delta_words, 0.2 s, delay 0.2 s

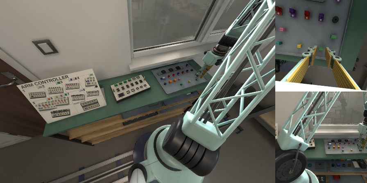R 582 619 614, 0 100 0, 94 0 35, 34. Base. Camera 1495, 0 82 58, 100 0 0

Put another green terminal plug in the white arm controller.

R down 19 tipaway 0 close 23 B500500500
